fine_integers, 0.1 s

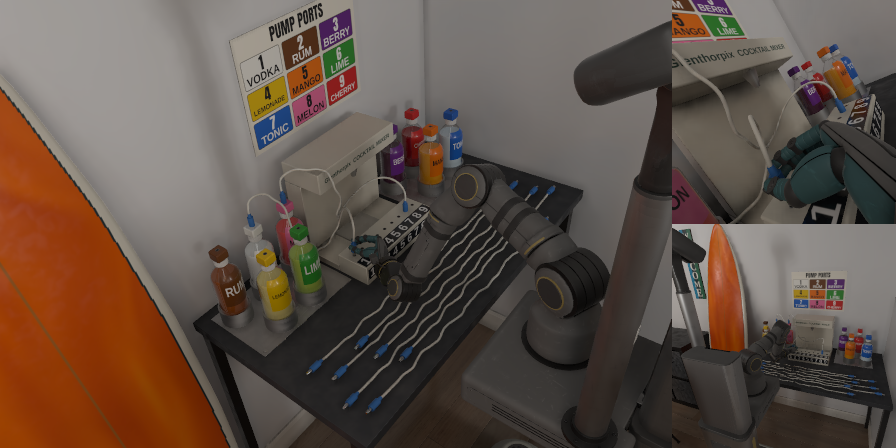R 621 -34 98, 97 19 -17, 21 -97 9, 7, tips 14 28 104, 20 46 106, 6 49 105. Base. Camera -172 797 1072, 56 -55 -62, -75 -65 -11
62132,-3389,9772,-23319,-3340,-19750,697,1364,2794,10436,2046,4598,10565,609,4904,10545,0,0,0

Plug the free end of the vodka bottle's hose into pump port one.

62235,-3343,9210,-23688,-3422,-19351,0,1526,4904,9630,1784,3581,10151,435,3900,10105,4,2,-1
